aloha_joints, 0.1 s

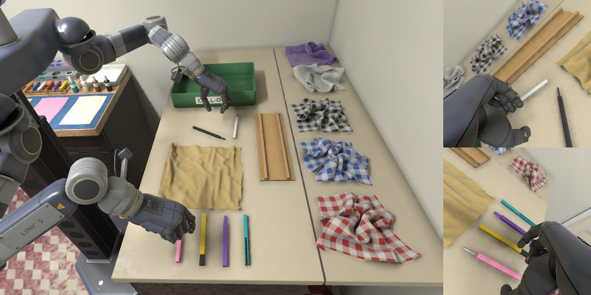R joints 84 75 -77 119 64 -76 31, 437 -318 65, 0 1 -100, 100 0 0, 43, tips 15 8 120, 15 87 123, 6 44 75, -10 40 66, -21 39 60. L joints 46 88 -82 107 61 -76 54, 514 137 77, -1 0 -100, -99 14 1, 31, tips 15 -24 125, 21 -69 125, 4 -70 125, -12 -70 121, -28 -72 109. Torso joints 562. Base. Camera 602 -637 641, -7 71 -70, 100 4 -7
[0.794, 1.537, -1.436, 1.861, 1.063, -1.321, 0.950, 0.32, 0.015, -0.024, 0.125, 0.021, -0.069, 0.125, 0.004, -0.070, 0.125, -0.012, -0.070, 0.121, -0.028, -0.072, 0.109, 1.472, 1.310, -1.345, 2.074, 1.114, -1.327, 0.538, 0.45, 0.015, 0.008, 0.120, 0.015, 0.087, 0.123, 0.006, 0.044, 0.075, -0.010, 0.040, 0.066, -0.021, 0.039, 0.060, 0.562, 0.000, 0.000, 0.000]

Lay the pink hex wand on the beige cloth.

[0.794, 1.537, -1.436, 1.861, 1.063, -1.320, 0.950, 0.32, 0.015, -0.024, 0.124, 0.021, -0.070, 0.125, 0.004, -0.070, 0.125, -0.012, -0.070, 0.121, -0.028, -0.071, 0.109, 1.468, 1.303, -1.353, 2.073, 1.104, -1.324, 0.540, 0.30, 0.016, 0.018, 0.107, 0.016, 0.076, 0.108, 0.006, 0.044, 0.075, -0.010, 0.040, 0.067, -0.021, 0.039, 0.059, 0.562, 0.000, 0.000, 0.000]
